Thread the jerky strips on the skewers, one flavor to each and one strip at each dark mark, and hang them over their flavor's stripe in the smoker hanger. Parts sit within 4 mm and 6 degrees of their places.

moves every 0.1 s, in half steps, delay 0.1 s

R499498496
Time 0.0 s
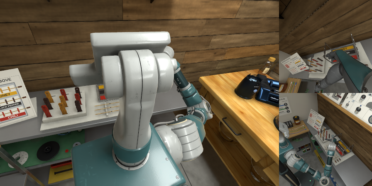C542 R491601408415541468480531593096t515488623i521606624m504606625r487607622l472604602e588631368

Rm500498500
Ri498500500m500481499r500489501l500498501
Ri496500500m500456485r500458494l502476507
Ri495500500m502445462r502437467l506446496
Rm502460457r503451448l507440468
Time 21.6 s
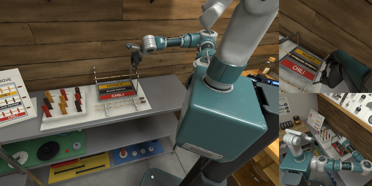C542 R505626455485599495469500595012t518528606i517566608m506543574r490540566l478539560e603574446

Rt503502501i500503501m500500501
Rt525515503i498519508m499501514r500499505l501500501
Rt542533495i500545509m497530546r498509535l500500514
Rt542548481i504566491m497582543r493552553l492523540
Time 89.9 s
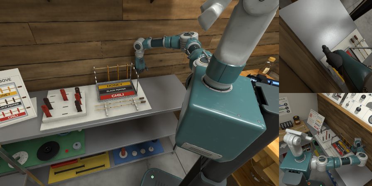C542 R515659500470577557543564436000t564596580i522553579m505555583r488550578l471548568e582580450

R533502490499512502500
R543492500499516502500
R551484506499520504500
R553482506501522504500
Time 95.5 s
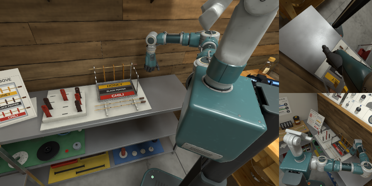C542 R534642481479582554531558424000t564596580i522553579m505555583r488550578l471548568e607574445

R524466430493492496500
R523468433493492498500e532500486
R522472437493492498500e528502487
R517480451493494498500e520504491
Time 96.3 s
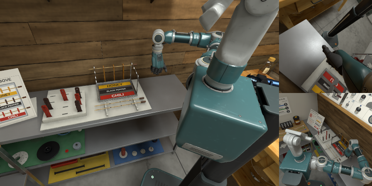C542 R541632459478586545539550423000t564596580i522553579m505555583r488550578l471548568e617573440

R500498498
Ri500500501
Rt507491506i499499512m500499500
Rt512465523i498507533m500496498r500498498l501499500
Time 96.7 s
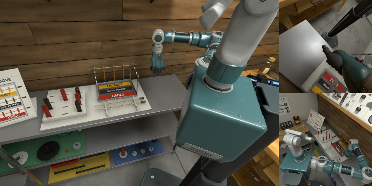C542 R541632459478587545539550423000t565595580i522553580m505555583r488550578l471548568e616573440

Rt496434539i495530543m500494497r500494494l502496498
Rt459414538i494552529m501493495r501493493l504495496
Rt443428521i496541510m501493494r502493492l507493493
Rt459459505
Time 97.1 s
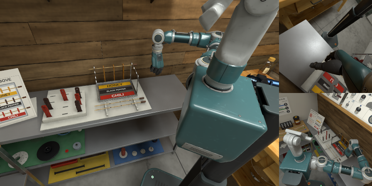C542 R541632459478587545539550423038t550518625i516594626m506547578r489544572l474543565e616573440

Rt483480496i500505498m500497497r501498496
Rt491492497r500499498l502499498
Ri500502499
hold
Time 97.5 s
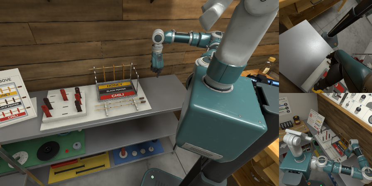C542 R541632459478587545539550423069t518488623i516601625m506543574r490541567l479539560e616573440

hold
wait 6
R498498490498510500500t500510502i500497500
R494498485496524501500t500516502i500492500
R486500475495546503500t500516498i499491500
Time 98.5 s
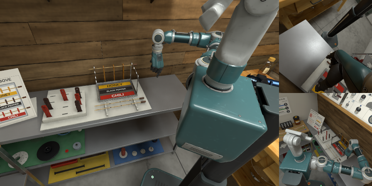C542 R541632459479587545537550421067t515490623i516600626m506543574r490540566l479539560e616573440

R481500465493564504500t500513492i500493498
R478500458491576504500t500512484i499492490
R477500456489580505500t501509486i501489483
R479502454489582505500t501510490i501490484
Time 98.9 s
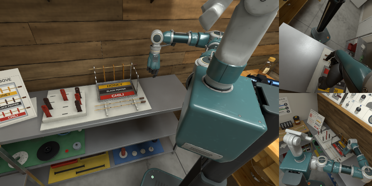C542 R538632453496589546501546411039t516511616i515587623m506543574r490540566l479539560e615573441

R479502454489584505500t501511496i501490491
R476500452489584505500t500507499i501490498
R474500451489582505500i501490500
R474502451491582506500t501504500i501495500e506504499
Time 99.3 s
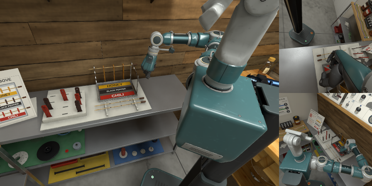C542 R534633444518592535450539423020t517523607i517572608m506543574r490540566l479539560e614573441

R472506453491582506500t500500499i500498499e508504498
R471508458494584508500t501506497i502491496m500500498r500500498l500500498e504502499
R469514464496584507500t500501500i500499500m500501500r500500499l500500501e499500502
R466520469498582509500t500502501m500500501l500500501
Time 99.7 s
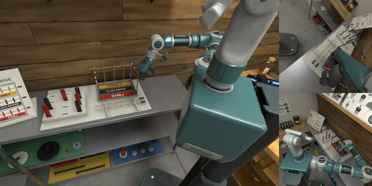C542 R528634434529594516414533462013t517526606i518565606m506543574r490540566l479539559e615573441

R463526474500582510500t500506499i500495499m500500499r500500499l500500499
R462530478503582512500t500501501i499501501m500500501r500500501l501500500
R461532485505584511500l501500500
R460534487505584511500t500497501i499504501m500500501l500500501
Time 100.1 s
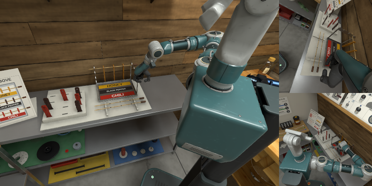C542 R521639429527596500405527516006t517531605i518562606m506543573r490540565l479539559e610574443

R458536488505584511500
R458536489505584511500
R458536489507582511500
R463540492509574510500e407524516
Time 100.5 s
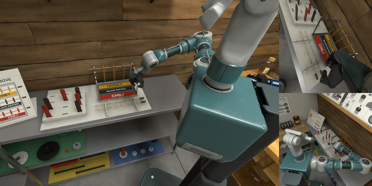C542 R512647426516598490428519567011t517528606i517566608m506543574r490540566l479539560e596577448

R468548493511566510500e408526510
R476558495515550511500
R485570496517532510500
R495578497521516509500
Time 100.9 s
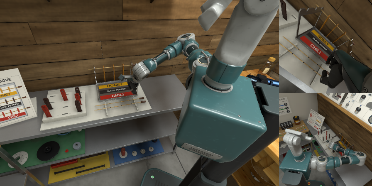C542 R504657426505600492465509593011t517528606i517566608m506543574r490540566l479539560e577583451

R500578498523506509500
R501564498518502506500
R500542498511500503500
R500518498507500502500
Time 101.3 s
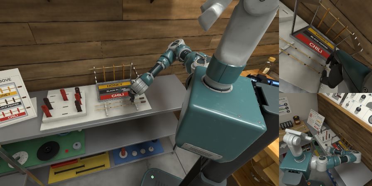C542 R503672426499600506471494596011t517528606i517566608m506543574r490540566l479539560e568592449

R501506498
hold
hold
R501504496
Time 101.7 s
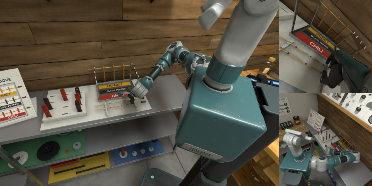C542 R503675426498600508471491595011t517528606i517566608m506543574r490540566l479539560e567594448

R501508496
R501518494e489502498
R500526492
R498530492
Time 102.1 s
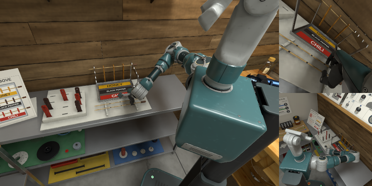C542 R503678426498600508471491595011t517528606i517566608m506543574r490540566l479539560e566595448

R501530494
R501526496
R501520496
R500514498
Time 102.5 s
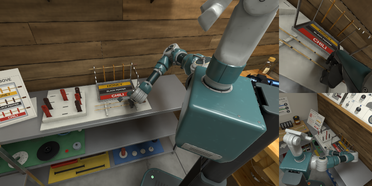C542 R503684425498600508471491595011t517528606i517566608m506543574r490540566l479539560e563597447

R500508498
R501504498
hold
hold
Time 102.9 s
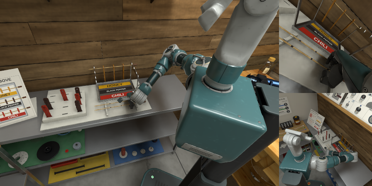C542 R503685425497600509471491595011t517528606i517566607m506543574r490540566l479539560e563598447

Rt500505500i500496501
hold
Ri500495500
Ri501494500
hold
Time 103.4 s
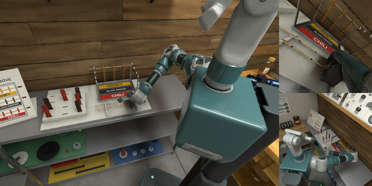C542 R503685425497600509471491595006t517533606i518564608m506543574r490540566l479539560e563598447

Rt501501500i501494500
Rt501502500i501494500
Rt500502500i500495500
Rt500503500i501494500
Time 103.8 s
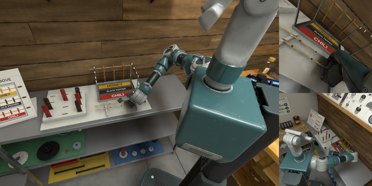C542 R503685425498600509471491595001t518534607i519557608m506543574r490540566l479539560e563599447

Ri501495499
Rt500501500i500499499
Rt500501498i500498498m500500499r500500499l500500499
Rt500502497i500497497m500500497r500500497l501500497
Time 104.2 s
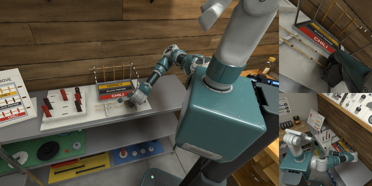C542 R503685425498600508471491595000t518536607i519553609m506543574r490540566l479539560e563599447

Rt500502498
Rt501503499i501496499m500500497r500500497l501500497
Rm500500497r500500497l500500497
Rt500503499m500500497r500500497
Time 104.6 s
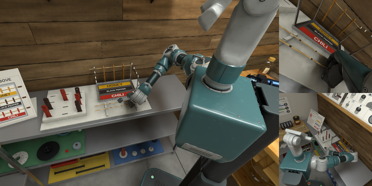C542 R503685425498600508471491595000t518536606i519552607m506543571r490540563l479539557e563599447

R501496498m500500497r500501497l500501498
R501492498m500500497
R501486498
R500480498m500501498r499501499l500501499
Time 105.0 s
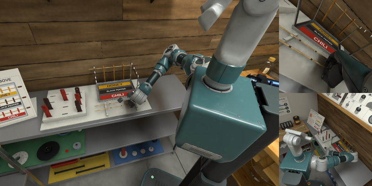C542 R503685425498600508471491595000t518536606i520552608m506543567r490541559l479540554e563598447

R500472498
R501466498
R501462498
R501464498
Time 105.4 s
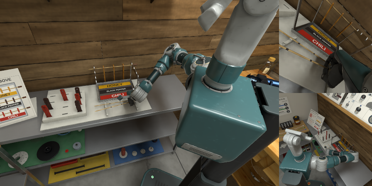C542 R503680425498600508471491595000t517536606i520552608m506544565r490542559l478541553e565596447

R501472496
R501484498
hold
hold
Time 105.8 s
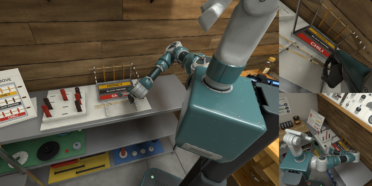C542 R503674425498600508471491595000t517536606i520552608m506544565r490542559l478541553e566594448

hold
R501486498500502498500e499488502
R504468499
R509438504497504497500
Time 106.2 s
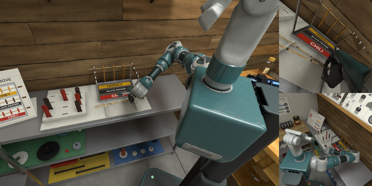C542 R503673425498600508472492596000t517536606i520552608m506544565r490542559l478541553e566593448

R514414507495508497500
R514396509495510497500t502503499
R514392509495510495500
R511394512495510495500e530456505
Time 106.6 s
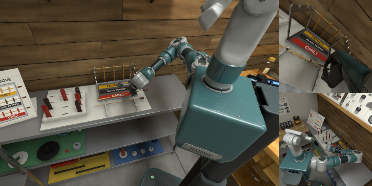C542 R505658426500600506476495597000t518536606i520552608m506544565r490542559l478541553e572587450

R509404518495508495500e527458502
R502424533497506495500
R497446546497506497500
R488472562
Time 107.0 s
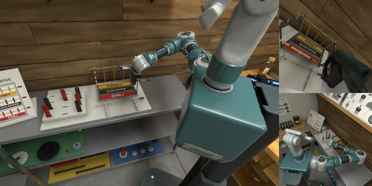C542 R507637432504600502482499598000t519536606i520552608m506544565r490542559l478541553e579578451

R481490573
R476504580
R475508576
R482508560
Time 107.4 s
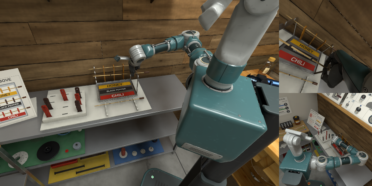C542 R503635446505600501484500599000t519536606i520552608m506544565r490542559l478541553e582577451

R489506538
R496502515
hold
R501498498
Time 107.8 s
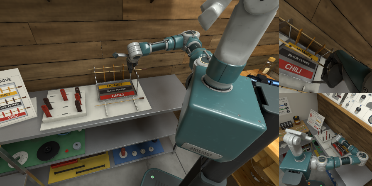C542 R500637455505600501484500599000t519536606i520552608m506544565r490542559l478541553e582577451

hold
hold
R501502498
R501506498500496500500
R501514498500492498500
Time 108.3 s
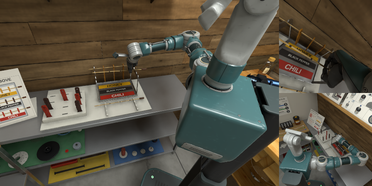C542 R500637455505600501483500599000t519536606i520552608m506544565r490542559l478541553e582577451

R501520498500490498500
R502522500500492500500
R501522498500494500500
R501520498
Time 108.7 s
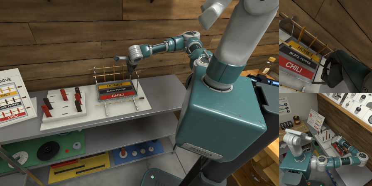C542 R500641455505600501477500597000t519536606i520552608m506544565r490542559l478541553e583578450

R499520496
R501514498
R501508498
R501502498
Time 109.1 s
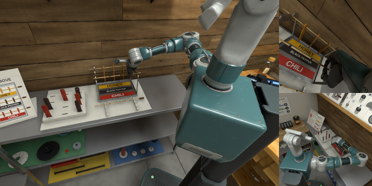C542 R500645455506600501477500597000t519536606i520552608m506544565r490542559l478541553e583579450

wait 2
Rt500502499i500499499
Rt499500500i500499500
Rt500499500i500501500
Rt500498500i500502500
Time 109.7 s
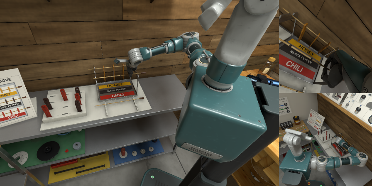C542 R500645455506600501477500597000t518536606i519552608m506544565r490542559l478541553e583579450

Rt501497500i500503500
Ri500503500
Rt500492502i499511500m500499503r500500502l500500502
Rt499493500i498511499m500500506r500498503l500500503
